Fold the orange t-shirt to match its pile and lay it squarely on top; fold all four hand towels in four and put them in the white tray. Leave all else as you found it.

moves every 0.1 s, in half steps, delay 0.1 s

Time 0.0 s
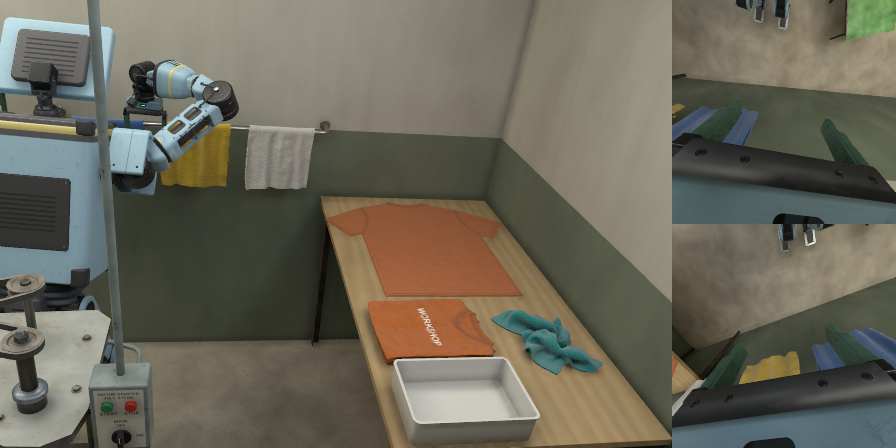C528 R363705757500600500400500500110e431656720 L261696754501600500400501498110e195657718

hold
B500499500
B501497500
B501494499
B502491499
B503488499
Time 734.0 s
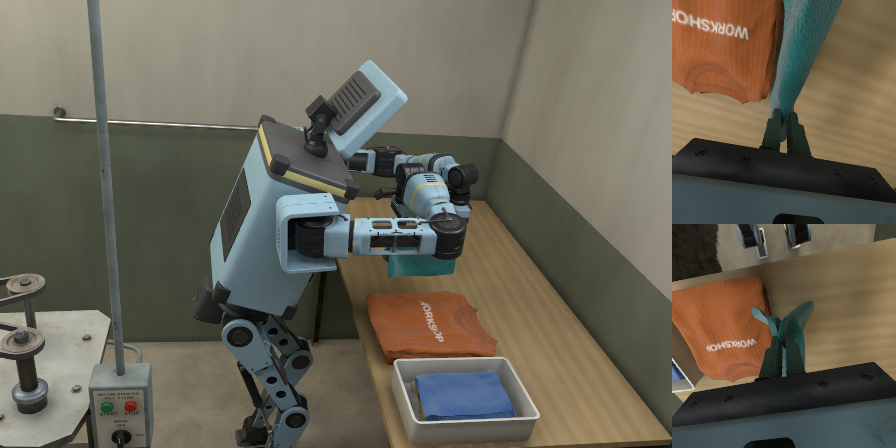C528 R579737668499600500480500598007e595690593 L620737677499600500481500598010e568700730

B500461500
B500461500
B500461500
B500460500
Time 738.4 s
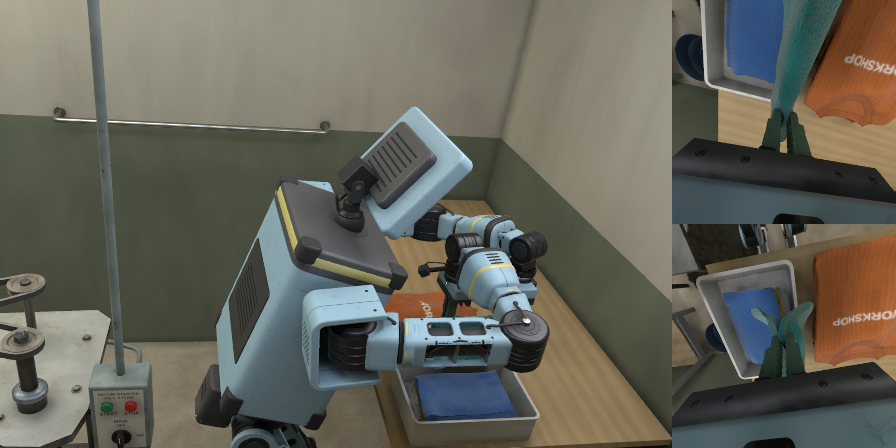C528 R600737570499600500480500598007e615690495 L640737579499600500481500598010e588700632

hold
hold
hold
hold
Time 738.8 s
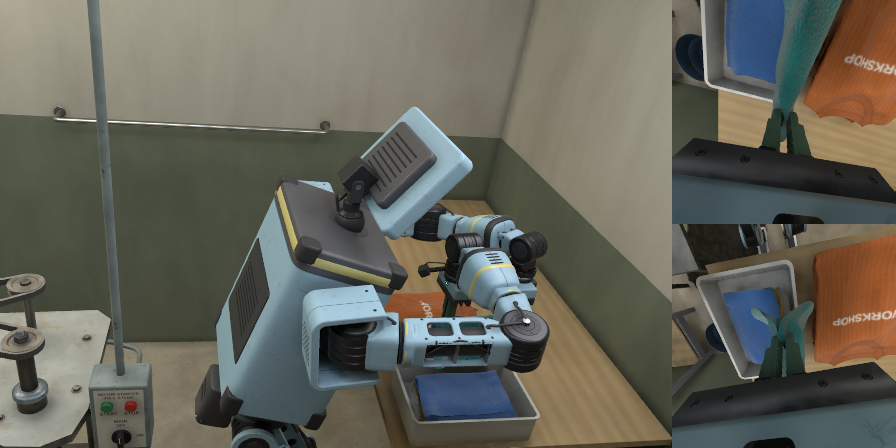C528 R600737570499600500480500598007e615690495 L640737579499600500481500598010e588700632

hold
hold
hold
hold
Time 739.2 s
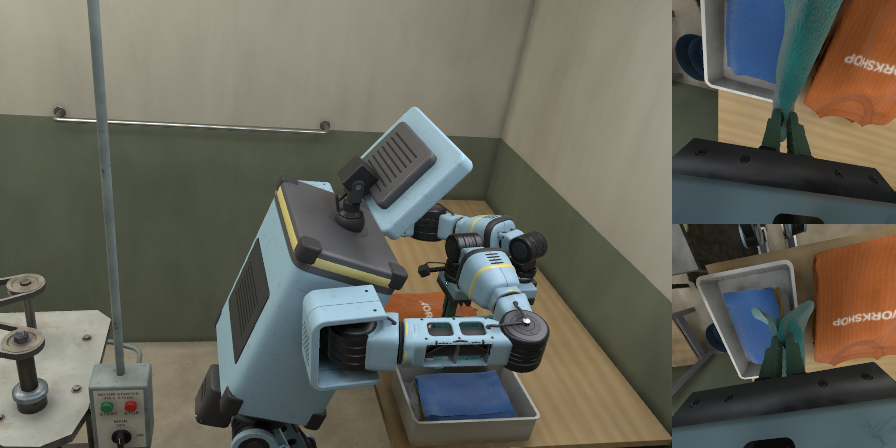C528 R600737570499600500480500598007e615690495 L640737579499600500481500598010e588700632

hold
hold
hold
hold
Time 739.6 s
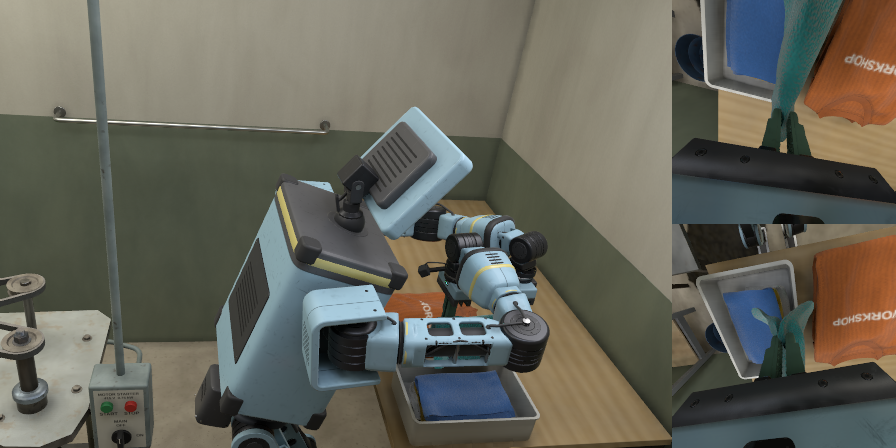C528 R600737570499600500480500598007e615690495 L640737579499600500481500598010e588700632

hold
hold
hold
hold
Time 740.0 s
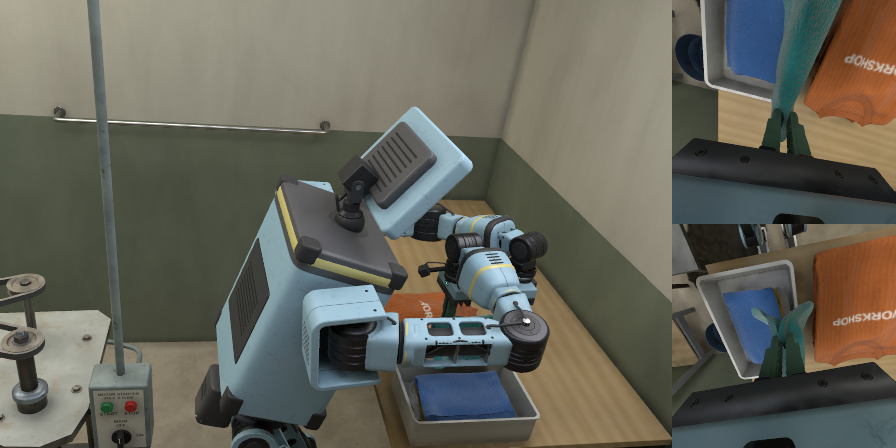C528 R600737570499600500480500598007e615690495 L640737579499600500481500598010e588700632

hold
hold
hold
hold
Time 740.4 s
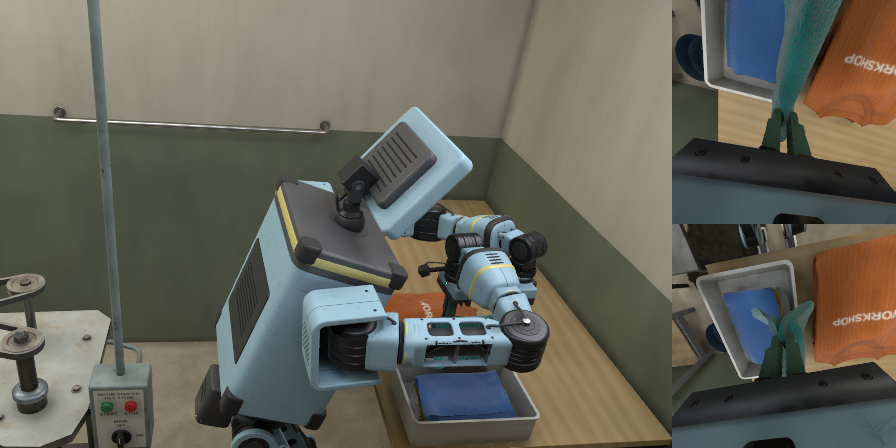C528 R600737570499600500480500598007e615690495 L640737579499600500481500598010e588700632

hold
hold
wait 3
R497500494497500500500 L497500494497500500500
R494500489494500500500 L494498486494500500500
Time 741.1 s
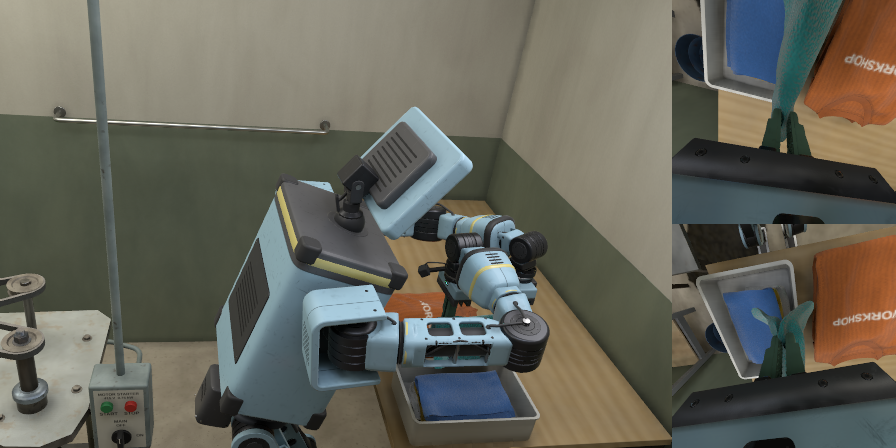C528 R599737570499600499480500598007e615690495 L640737579499600499481501598010e588700632

R491500480491500497500 L491498478491500497500
R490500473489500497500 L490498470489500497500
R488498469486500497500 L488500466486500497500
R488498463484500496500 L489500459484500499500
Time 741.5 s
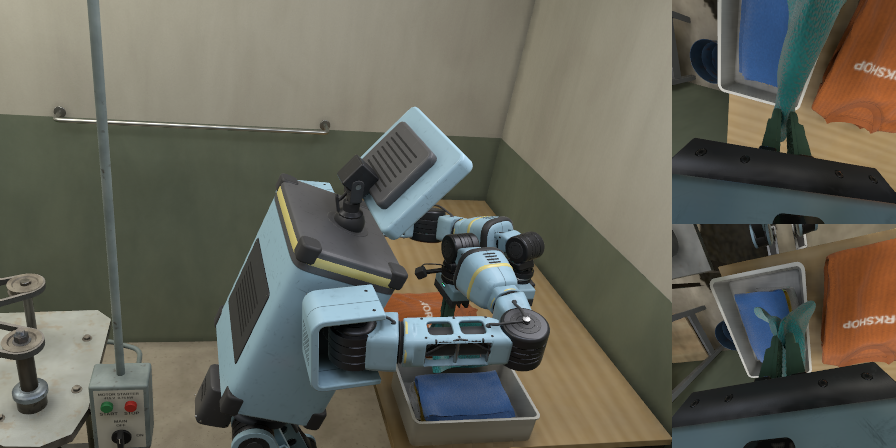C528 R597737565501600492480508598007e615688495 L638737573501600491481509598010e588702632

R489500459484498496500e497472492 L489498456483498497500
R492500456483498497500e494458489 L492498453483498497500
R495498456483500497500e491452489 L493498452484500496500
R496498455483500497500e490454490 L498498451483500495500
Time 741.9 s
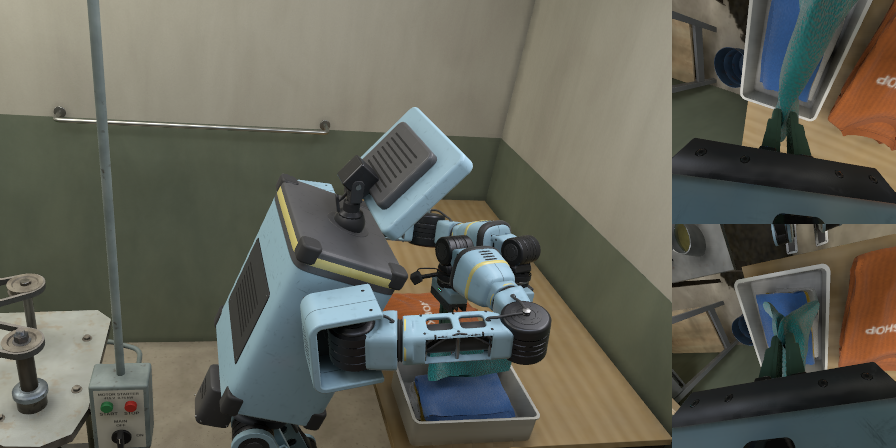C528 R595736556504598480480520596007e613681493 L636736563503598480480521596009e588705631

R501500453483500497500e493468487 L502500449482500496500
R506500453482500496500e493470487 L506500450483500497500
R509498450482500496500e490464485 L509496448483500497500
R510498446482500496500e490466479 L510498443482500496500
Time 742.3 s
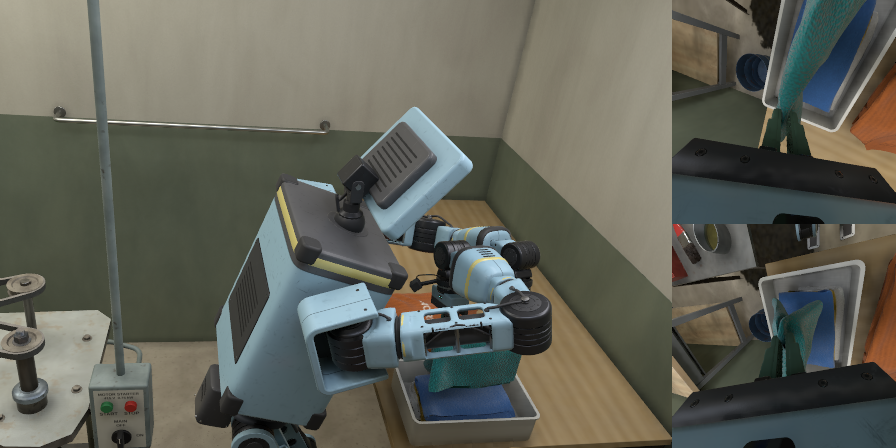C528 R596736546506594468480533592007e611673489 L638736552506594468481533592009e588708626

R510502440483500497500e487464476 L512502439482500496500
R513504438483500497500e488472472 L513502438482500496500
R516502435482500496500e488474472 L514502436482498496500
R516504435482500496500e485470475 L513504435482498496500
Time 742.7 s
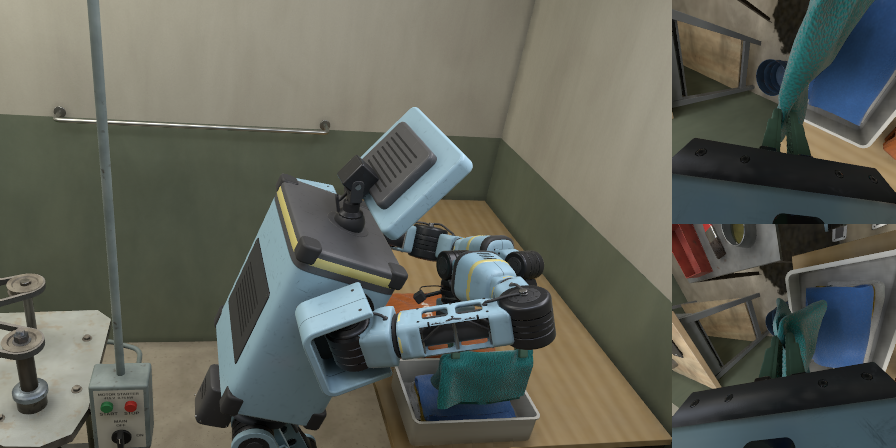C528 R599737532508589456481545587007e609667484 L640737539508589455481545587009e589710619

R513506438482500496500e487474479 L512506436483500495500
R512506442483500495500 L510504440483500495500
R510508446484500496500 L510510446483500497500
R512512450486500497500 L510512452484500496500
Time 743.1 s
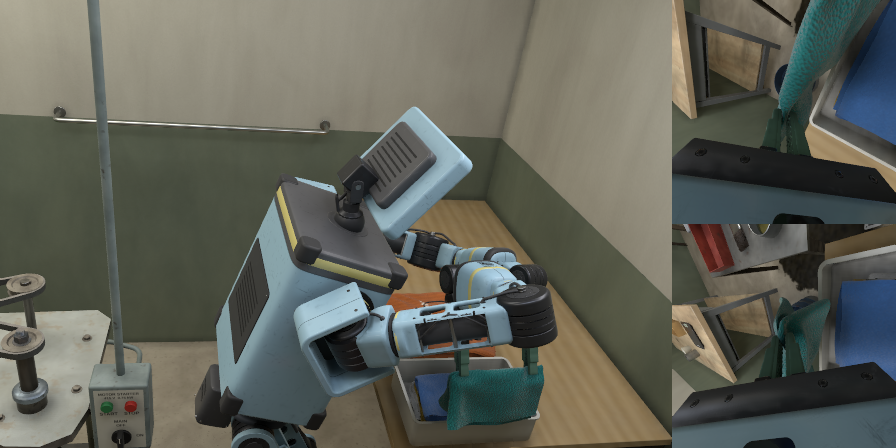C528 R601739519511583445483556581007e607664479 L643739526510583445483556581009e588713611

R511520455486500497500 L511520455487500496500
R508530460489500497500 L509528459489500497500
R507534470490498499500 L505534469490500499500
R503538483490498499500 L503536483490500499500
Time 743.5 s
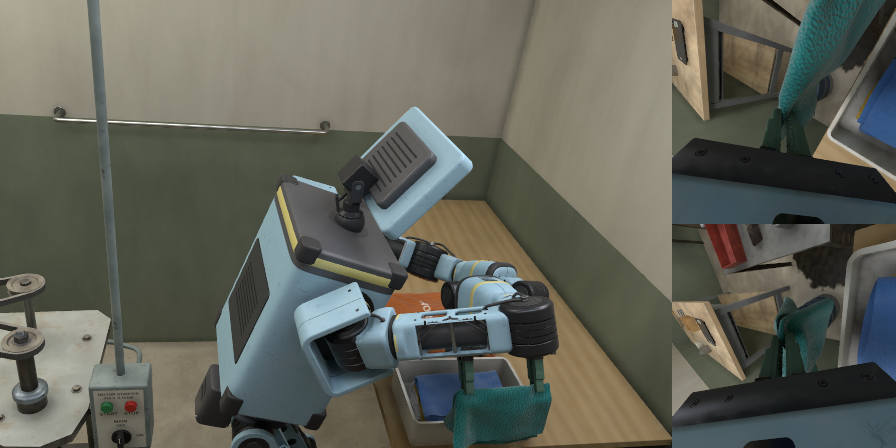C528 R603745510512578438483563576006e608668476 L645744517512578438484563576009e586717605

R499542504491500497500 L499542504490498499500
R495542523491500497500 L496542521490498496500e492540540
R492536534491500497500 L495538534491500497500
R492530537493500499500 L494530538490500499500
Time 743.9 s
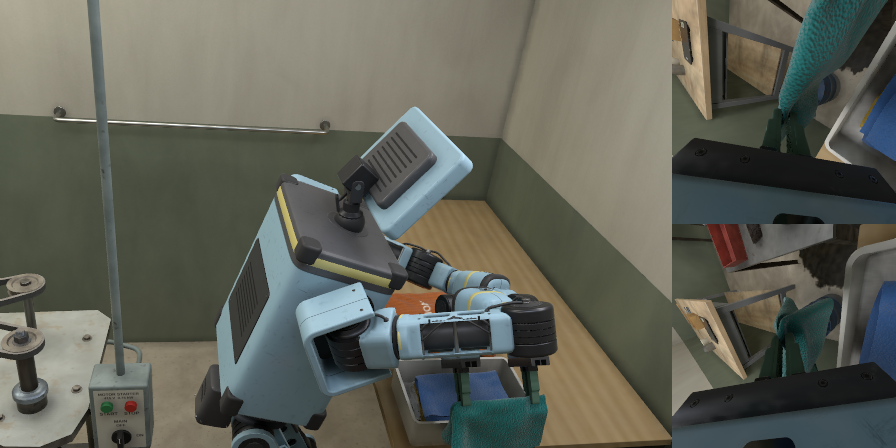C528 R603753514513573433484568572006e611674486 L644753520514573433485568572009e584725611

R491522541494500500500 L491522541
R489516545496500499500 L489514545496500499500
R488512550 L490510548
R488512550497500500500 L490514551497500500500
